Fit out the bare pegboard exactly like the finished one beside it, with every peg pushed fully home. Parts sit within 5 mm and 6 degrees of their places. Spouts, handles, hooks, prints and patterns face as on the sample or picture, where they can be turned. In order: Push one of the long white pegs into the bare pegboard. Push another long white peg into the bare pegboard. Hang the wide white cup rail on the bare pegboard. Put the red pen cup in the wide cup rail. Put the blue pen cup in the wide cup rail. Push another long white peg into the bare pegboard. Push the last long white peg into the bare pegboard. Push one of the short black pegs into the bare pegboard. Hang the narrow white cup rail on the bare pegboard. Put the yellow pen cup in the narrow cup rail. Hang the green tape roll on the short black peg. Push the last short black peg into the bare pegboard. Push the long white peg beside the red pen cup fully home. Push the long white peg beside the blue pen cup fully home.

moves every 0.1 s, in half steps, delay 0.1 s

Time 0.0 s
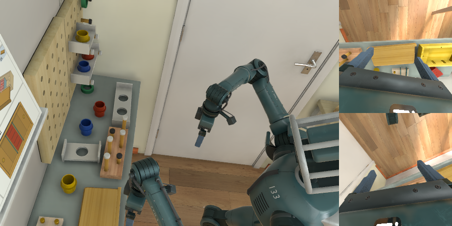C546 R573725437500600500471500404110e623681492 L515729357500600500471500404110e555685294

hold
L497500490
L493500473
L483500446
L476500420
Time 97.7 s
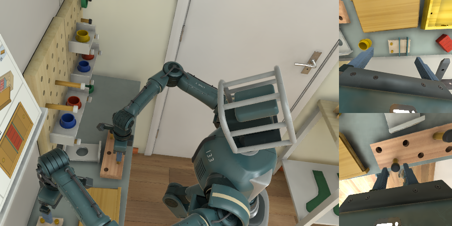C546 R497767430499600500503500600041e540701492 L457729357500600500471500404110e513689307

R500528500
hold
hold
hold
R500500500500500500460
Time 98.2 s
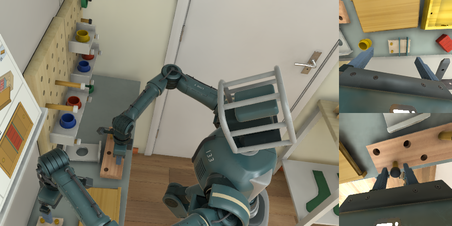C546 R497771430499600500503500600041e539703491 L458729357500600500471500404110e513689307

hold
hold
hold
hold
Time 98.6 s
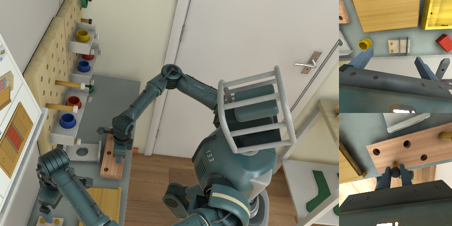C546 R497771430499600500503500600022e539703491 L457729357500600500471500404110e513689307

hold
R500490500
R500472500e502480500
R498450500e504468500
R498432500e506460499
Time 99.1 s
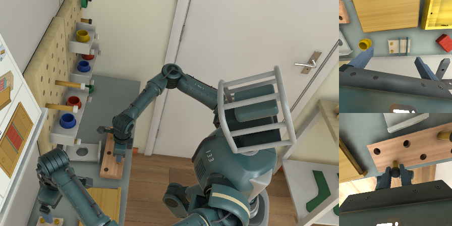C546 R497767430499600500503500600022e540699491 L457729357500600500471500404110e513688307

R491422507501500508500
R480418517500500520500
R465414530500500532500
R453408542501500542500
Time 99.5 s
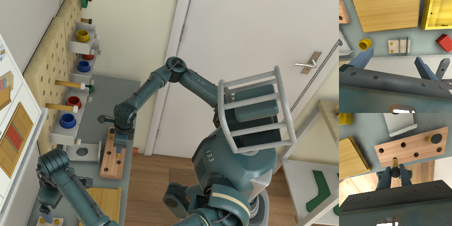C546 R495753432493600500503500600022e542693493 L457729357500600500471500404110e513688307

R443404549502500550500e543458543
R440400554500500552500e548462545
R440398558500500552500e550468544
R441396560501500554500e549476542
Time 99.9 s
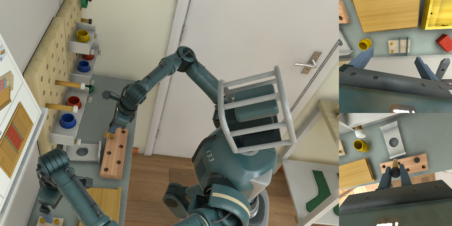C546 R484733441460592500503501600022e551684502 L458729357500600500471500404110e513689307

R443396559503500554500
R443396559502500552500
R443392561500500552500
R443390561501500554500
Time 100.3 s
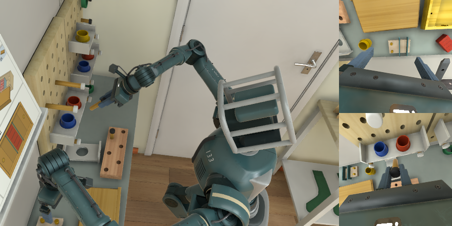C546 R472711454429570501502501600022e560681510 L458729357500600500471500404110e513689307

R447390561501500554500
R449390561501500554500e527506523
R453390562501500554500
R457392560500500552500
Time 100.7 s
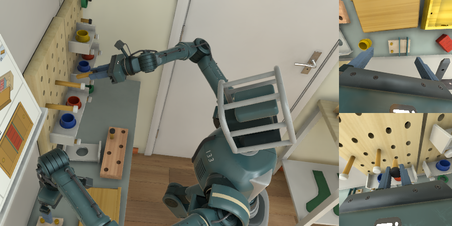C546 R459685469406534501502501600022e567682517 L458729357500600500471500404110e513689307

R464400553500500546500
R473420544501500538500
R483446528501500526500
R492472515500500514500
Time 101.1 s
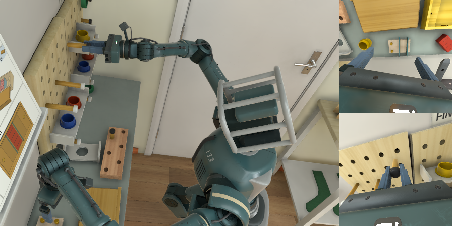C546 R453666479400504501501501600022e568686518 L458729357500600500471500404110e513689307

R497488504501500506500
hold
hold
hold
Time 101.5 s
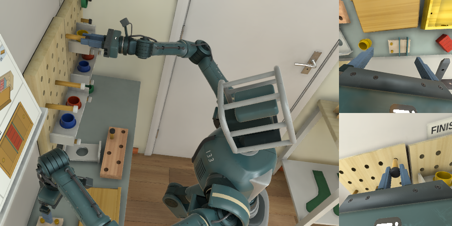C546 R452664480400499501501501600022e568686518 L457729357500600500471500404110e513689307

hold
hold
R502502498
hold
R500500500
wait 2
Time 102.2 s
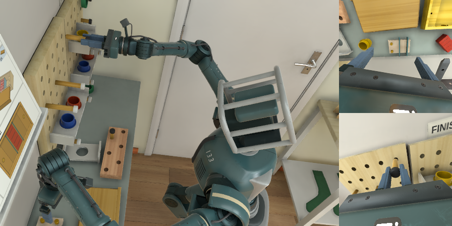C546 R452664480400500501501501600022e568686518 L458729357500600500471500404110e513689307

R492502499500502500500
R482506500
R476506501
R478502503
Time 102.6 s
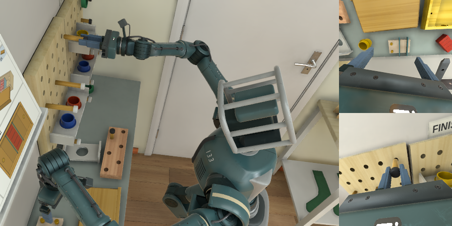C546 R449665480400500502502501600022e565686517 L457729357500600500471500404110e513689307

R482502502
R484504502
R488504503
R490504501500502500500
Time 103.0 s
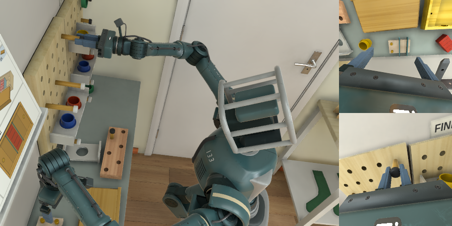C546 R447665480400499502502501600022e564686516 L458729357500600500471500404110e513689307

hold
hold
R482502502
R468502502
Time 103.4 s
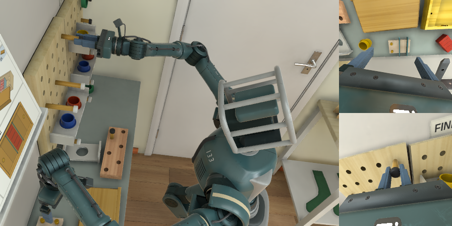C546 R446665480400499503503501600022e563687515 L458729357500600500471500404110e513689307

R464502502
R468504502
R476504501
R480506500
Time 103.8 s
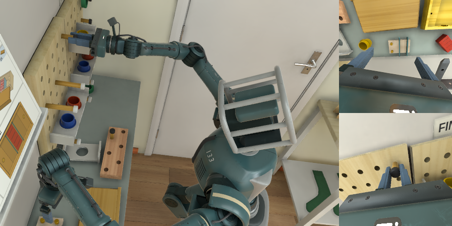C546 R441665480400499503503501600022e560686512 L458729357500600500471500404110e513689307

hold
hold
hold
R490506501500500498510
hold
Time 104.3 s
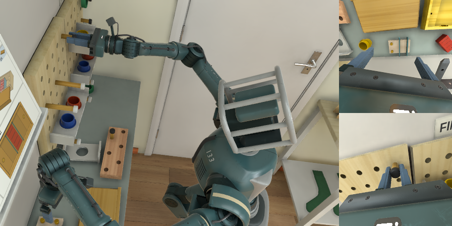C546 R440665480400499503503501600022e559686512 L458729357499600500471500404110e513689307

hold
R500498500
R512498501
R530498498
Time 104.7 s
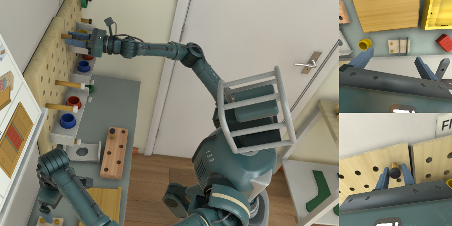C546 R439665480400500503503501600032e559686512 L457729357500600500471500404110e513689307

R552502498498502500500
R567510490496506498500
R562530480493516491500
R546552464486528486500
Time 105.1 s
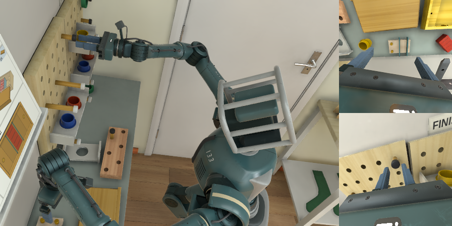C546 R451668479400502508508504600032e565687517 L458729357500600500471500404110e513689307

R533576454481538480500e464486466
R529596454479544478500e448492452
R531608458479548478500
R535618457479548476500
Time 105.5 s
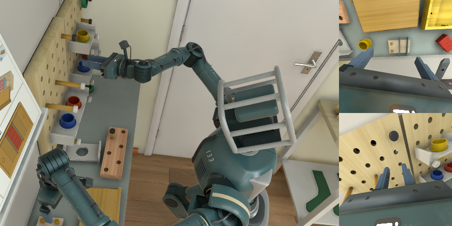C546 R458687469408519535538514591032e555687508 L458729357500600500471500404110e513689307

R535620457479546476500
R537624459479546476500
R536624461481546478500
R537626459481546478500e448536424
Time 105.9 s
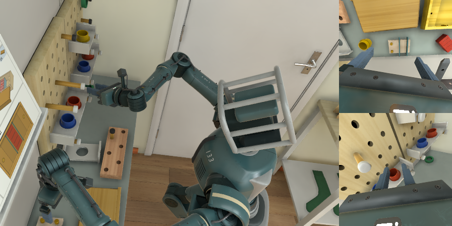C546 R465709462426537556565518574032e545691498 L458729357500600500471500404110e513689307

R535624457479546476500e458518420
R533622456479546476500e466502416
R530624452479546476500e471498409
R526622449479546478500e474508404
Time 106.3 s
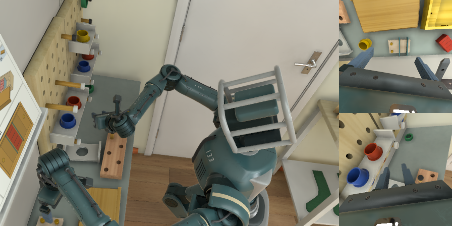C546 R472738451458558570590513543032e535696476 L457729357500600500471500404110e513688307

R520618447477546479500e478520400
R514612448478544481500e483544407
R507590455482536484500e488554419
R502564466486524488500
